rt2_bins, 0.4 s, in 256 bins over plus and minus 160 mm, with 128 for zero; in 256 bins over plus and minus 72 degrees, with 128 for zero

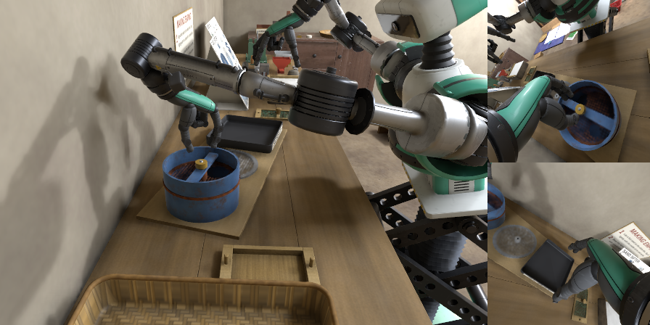R 474 -151 267, 0 0 -100, 100 0 0, 96, tips 15 -12 123, 24 105 124, 6 106 125, -10 40 67, -22 39 60. L 599 203 159, 0 0 -100, 71 71 0, 38, tips 15 -20 124, 23 -73 126, 6 -73 125, -10 -40 66, -22 -39 59. Base. Camera 391 866 486, 15 -87 -48, -98 -18 2

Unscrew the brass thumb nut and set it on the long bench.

0 128 128 128 128 128 128 0 128 128 128 128 128 128 128 128 128 128 128 128 128 128 128 129 127 102 128 128 128 154 128 128 128 128 128 128 128 128 128 128 128 128 128 128 128 128 128 128
